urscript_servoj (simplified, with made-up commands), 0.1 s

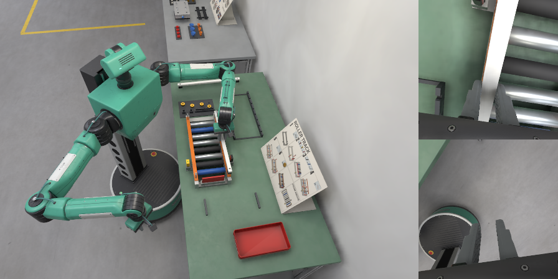R joints 94 80 -83 109 -85 100 -149, 488 -478 192, 0 0 -100, -2 -100 0, 22. L joints 84 44 -84 111 86 -92 16, 535 177 100, 0 -1 -100, -78 -62 1, 19. Torso joints 604. Base. Camera 908 -718 1350, -28 54 -80, 87 49 3
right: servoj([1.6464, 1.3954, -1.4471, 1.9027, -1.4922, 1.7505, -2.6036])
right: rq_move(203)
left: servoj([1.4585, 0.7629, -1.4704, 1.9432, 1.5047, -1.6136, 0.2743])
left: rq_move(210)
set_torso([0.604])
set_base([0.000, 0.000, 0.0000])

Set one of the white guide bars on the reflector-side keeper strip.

right: servoj([1.6449, 1.3960, -1.4481, 1.9040, -1.4933, 1.7482, -2.6034])
left: servoj([1.4470, 0.7611, -1.4870, 1.9392, 1.4878, -1.5956, 0.2740])
left: rq_move(255)
set_torso([0.605])
set_base([0.000, 0.000, 0.0001])
